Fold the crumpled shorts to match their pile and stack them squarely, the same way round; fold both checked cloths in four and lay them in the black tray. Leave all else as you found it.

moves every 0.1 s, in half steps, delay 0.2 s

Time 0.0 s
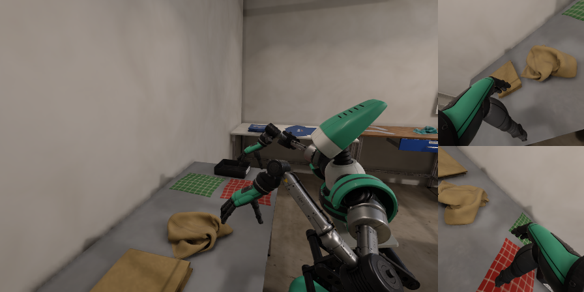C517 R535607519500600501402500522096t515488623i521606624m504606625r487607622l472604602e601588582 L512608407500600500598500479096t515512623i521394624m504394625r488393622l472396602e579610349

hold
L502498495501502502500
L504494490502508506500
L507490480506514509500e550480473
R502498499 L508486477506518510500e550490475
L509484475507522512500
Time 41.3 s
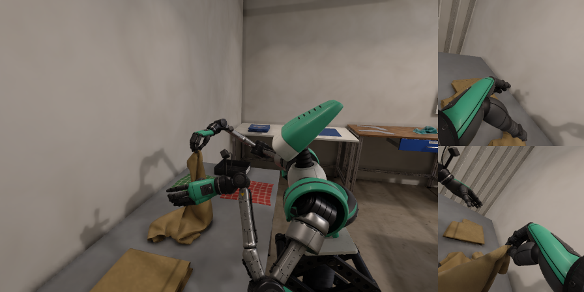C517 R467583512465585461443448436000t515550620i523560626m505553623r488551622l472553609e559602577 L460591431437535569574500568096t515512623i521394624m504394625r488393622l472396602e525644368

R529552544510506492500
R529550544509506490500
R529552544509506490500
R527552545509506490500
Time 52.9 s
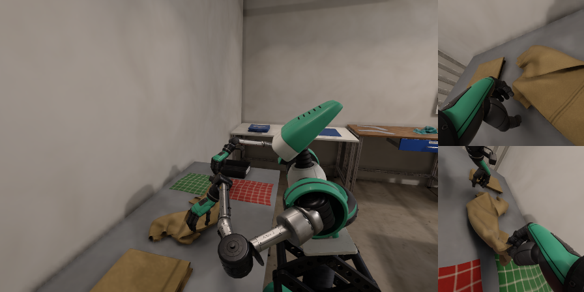C517 R492631553486599490422483439000t515551620i523560626m505553623r488551622l472553609e597602586 L470649456499600500593501535046t515484624i521423626m504423625r488422622l473420609e504622382

hold
hold
hold
hold
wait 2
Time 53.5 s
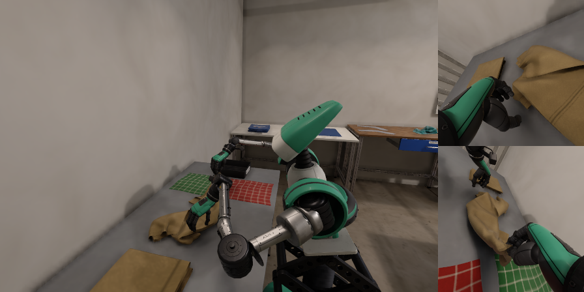C517 R492630553486599490422483439000t515551620i523560626m505553623r488551622l472553609e597602586 L470649456499600500594500535046t515484624i521423626m504423625r488422622l473420609e504622382

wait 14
L500504500
L501524502e500496496
L500546504499500498500e501494493
L500558504e502502495
L500556504
L501538502
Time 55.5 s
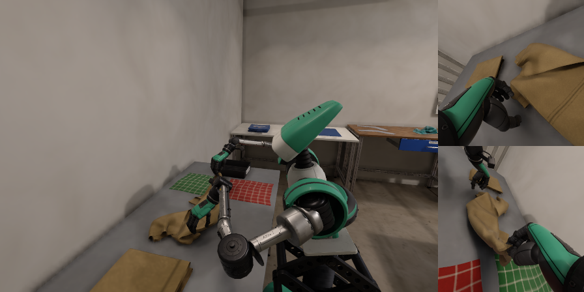C517 R492630553486599490422483439000t515551620i523560626m505553623r488551622l472553609e597602586 L470654456500600500594500535046t515484624i521423626m504423625r488422622l473420609e504622382

hold
hold
hold
hold
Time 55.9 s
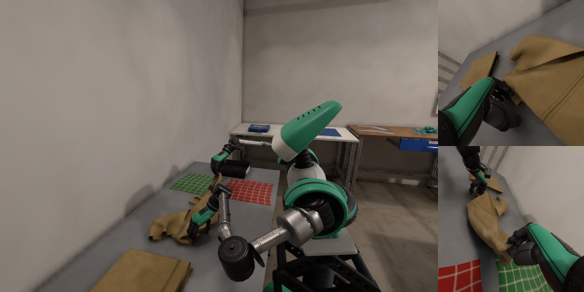C517 R492630552486599490422483439000t515551620i523560626m505553623r488551622l472553609e597602586 L470662457500600500594500535046t515484624i521423626m504423625r488422622l473420609e505624382

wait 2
L500500500
L500504500
L500508500
L500510500
L500510500
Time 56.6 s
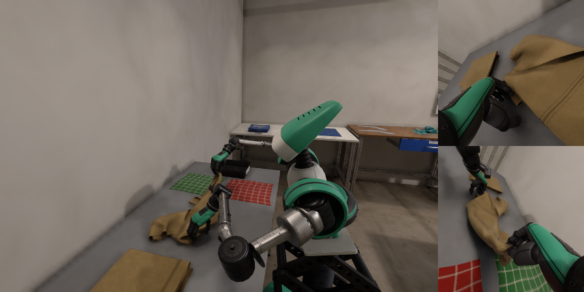C517 R492630553486599490422483439000t515551620i523560626m505553623r488551622l472553609e597602586 L470662457500600500593500535046t515484624i521423626m504423625r488422622l473420609e505624382

L500510500
L500510500
L500510500
L502512499
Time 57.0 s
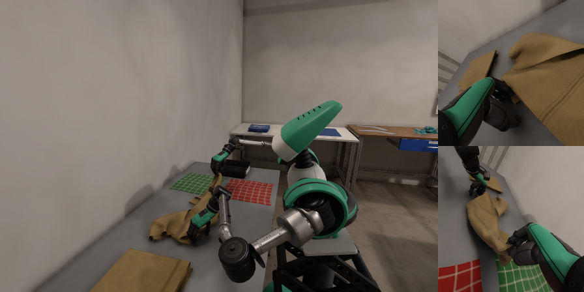C517 R492630553486599490422483439000t515551620i523560626m505553623r488551622l472553609e597602586 L470664457500600500593500535046t515484624i521423626m504423625r488422622l473420609e505625382

L502512499
L500498500
L500498500i501499500
hold
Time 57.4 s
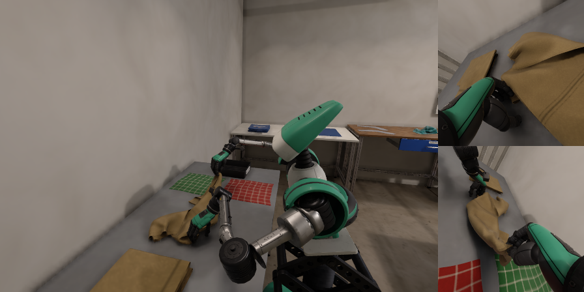C517 R493630552486599490422483439000t515551620i523560626m505553623r488551622l472553609e597602586 L470665457499600500593501536046t515484624i521423625m504423625r488422622l473420609e505625381

hold
hold
Li500499500
hold
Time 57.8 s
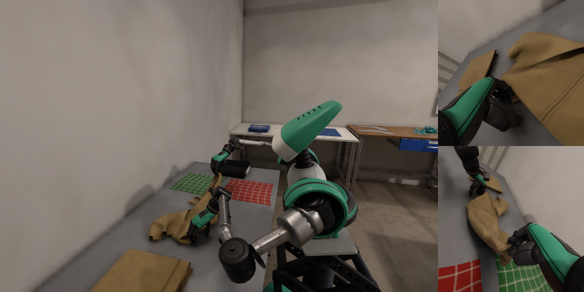C517 R492630552486599490422483439000t515551620i523560626m505553623r488551622l472553609e597602586 L470665457500600500593500536046t515484624i521423625m504423625r488422622l473420609e505625382

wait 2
L502502499
hold
L502504499
L500504500
hold
L500504500t500499500m500501500l500502500
Lr500505500l500505500
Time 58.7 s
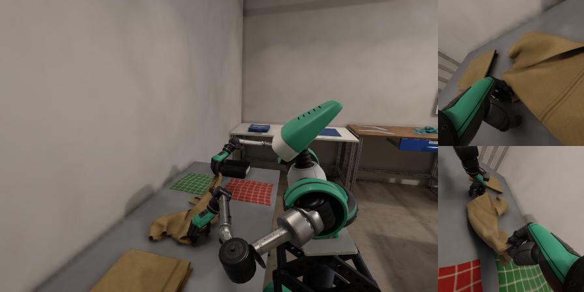C517 R492630553486599490422483439000t515551620i523560626m505553623r488551622l472553609e597602586 L470665457500600500593500536046t515484624i521422625m504423625r488422622l473420609e505625382

Lt500493499i500503500m500502499r500506500l500506500
L502506499t500498500i500502500m500503500r500502500l500501500
Lt500496500m500502500r500503500l500502500
Lt500490499i500506500m500503500l500502500
Lt500498500i500501500m500501500r500501500l500501500
Lt500493499i500505500m500503500r500503500l500503500
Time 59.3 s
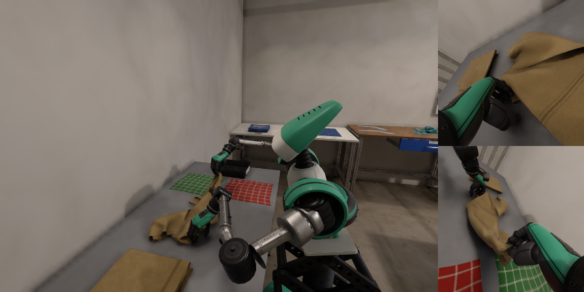C517 R492630552486599490422483439000t515551620i523560626m505553623r488551622l472553609e597602586 L470665457499600500593501536041t515480624i521423625m504425625r488426622l472424609e505625381

Lt500503500i500502500r499500500l500500501
Lt500500501i500504500m500505500r500502500l500503500
Li500504500
Ll500502500
Lt500499500i500504500r500501500l500501500
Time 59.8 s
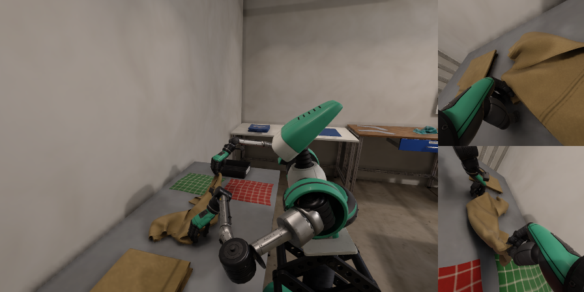C517 R492630552486599490422483439000t515551620i523560626m505553623r488551622l472553609e597602586 L470665457499600500593501536033t515475624i521426625m504429625r487429622l472427609e505625381

Lt500497499i500504500m500503500r500503500l500503500
Lr500503500
Lt500498500i500504500l500502500
Li500504500
L502504499
Lt500497499i500501500m500501500r500504500l500504500
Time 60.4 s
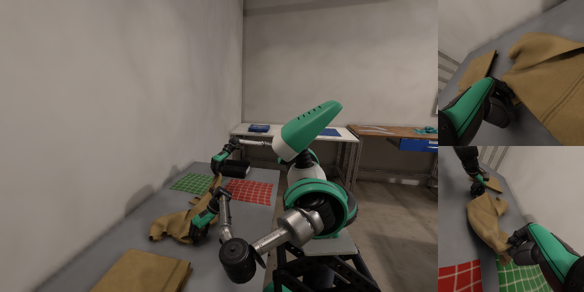C517 R492630552486599490422483439000t515551620i523560626m505553623r488551622l472553609e597602586 L470665457499600500593501536025t515472624i521431625m504434625r488433622l472432609e505625381

Lt501489497i499505499m500504499r500505500
Lt500498500i500504500m500502500r500503500l500502500
hold
Li500503501r500499500
L501506502t500495499i500502500m500501500r500503500l500503500
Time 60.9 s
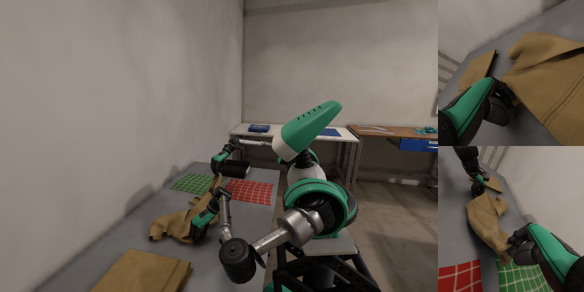C517 R492630553486599490422483439000t515551620i523560626m505553623r488551622l472553609e597602586 L470665457499600500593501536016t516467623i521434625m504437625r488437622l472435609e505625381

Lt501486496i499506498m500504499l500504500
L503506501499502498500t502477492i499511496m500507498r500504500l500504500
Lt502480492i500511497m500507498
Lt502482491i500512496m500506498r500502500l500502500
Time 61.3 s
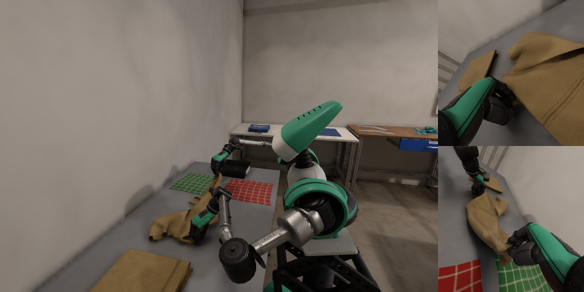C517 R492630552486599490422483439000t515551620i523560626m505553623r488551622l472553609e597602586 L470665457499600500593501536007t516461622i521438624m504439624r488439622l472437609e505625382

L502504499t502482491i500513496m500505498r500502500l500502500
Lr500502500l500502500
Lt502485493r500502500l500502500
L500506500m500502500r500502500l500502500
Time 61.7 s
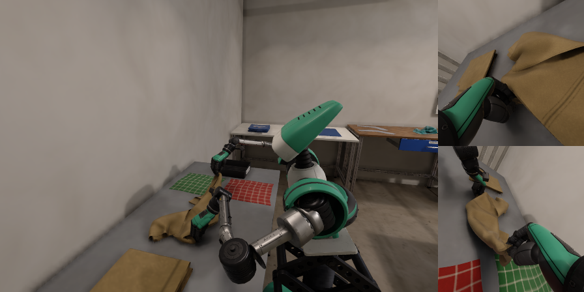C517 R492630552486599490422483439000t515551620i523560626m505553623r488551622l472553609e597602586 L470665457500600500594500535000t516453620i521440624m504446622r488442622l472440609e505625381

Lt502488495i499512497r500502500
Lt502483492i499515495m500503500l500502500
Lt503481490i499516494m500504499r500502500
L500506500t503480490i499517494m500504499l501502500
Lt503480489r500502500
L500504500m501503499
Lt503479489i499518494m501503499l500501500
Li499518493r500501500
Lm500504498l500501500
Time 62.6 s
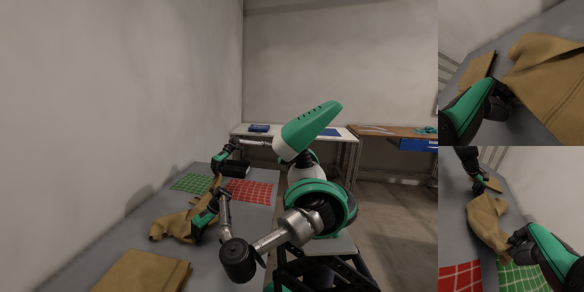C517 R493630552486599490422483439000t515551620i523560626m505553623r488551622l472553609e597602586 L470665457500600500594500535000t516453620i521440625m504449623r488447622l473444609e505625381

Lt502478488r500501500l500501500
Lr500501500l500501500
Li497519493l500501500
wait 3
L502504495m500503499
R500492500 L504496490499502498500
